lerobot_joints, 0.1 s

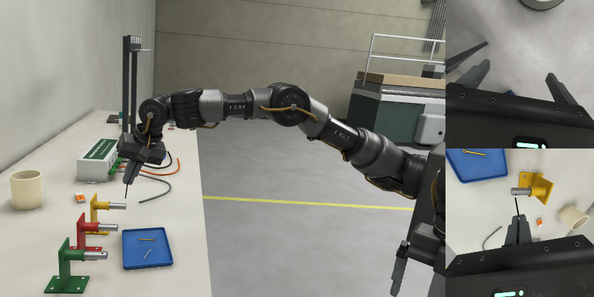R joints -53 147 -21 43 -25 55 -126, 574 -771 936, 12 -38 -92, 88 -39 27, 2. L joints 138 -16 -128 82 -41 52 -165, 494 -71 917, 0 0 -100, 0 100 0, 110. Torso joints 516. Camera 1090 -66 1278, -76 -59 -27, -63 77 9
{"right_j1.pos": -52.7, "right_j2.pos": 146.6, "right_j3.pos": -21.1, "right_j4.pos": 43.4, "right_j5.pos": -25.0, "right_j6.pos": 54.5, "right_j7.pos": -125.8, "right_grip.pos": 2, "left_j1.pos": 138.1, "left_j2.pos": -15.7, "left_j3.pos": -127.8, "left_j4.pos": 81.7, "left_j5.pos": -41.5, "left_j6.pos": 52.4, "left_j7.pos": -165.1, "left_grip.pos": 100, "t1.pos": 516.4}

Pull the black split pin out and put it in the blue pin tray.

{"right_j1.pos": -48.6, "right_j2.pos": 146.6, "right_j3.pos": -14.2, "right_j4.pos": 51.5, "right_j5.pos": -33.3, "right_j6.pos": 46.8, "right_j7.pos": -113.0, "right_grip.pos": 0, "left_j1.pos": 138.0, "left_j2.pos": -15.8, "left_j3.pos": -127.8, "left_j4.pos": 81.5, "left_j5.pos": -41.5, "left_j6.pos": 52.5, "left_j7.pos": -165.1, "left_grip.pos": 100, "t1.pos": 516.1}
